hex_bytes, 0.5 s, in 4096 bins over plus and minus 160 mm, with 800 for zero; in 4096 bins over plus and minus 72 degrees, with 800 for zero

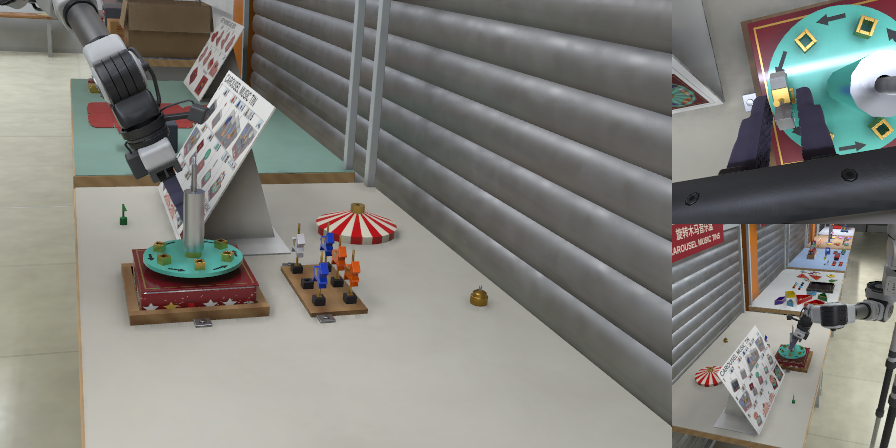R -212 388 1201, 40 91 13, 32 0 -95, 21. Base. Camera 509, 2 31 95, 100 -7 0

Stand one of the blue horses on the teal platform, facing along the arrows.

9B47CB59C8918096C8B55800800800
